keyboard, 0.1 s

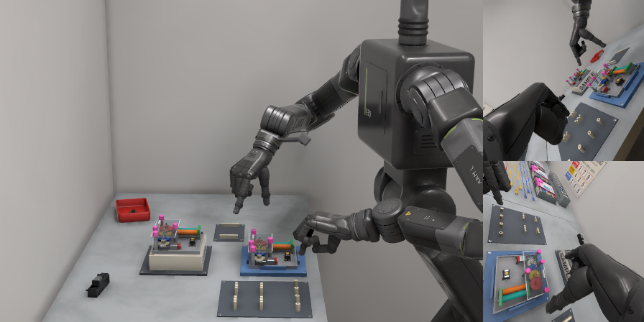R 23 628 1857, -5 100 -6, -66 -8 -75, 70, tips 15 -12 123, 15 101 125, 6 43 74, -10 40 66, -21 39 60. L 134 654 1624, -54 82 17, 71 56 -43, 0, tips 21 -44 80, 18 -48 125, 6 -44 74, -10 -40 66, -22 -39 59. Base. Camera 762, 0 27 96, 100 0 0

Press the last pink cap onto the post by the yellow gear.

esc
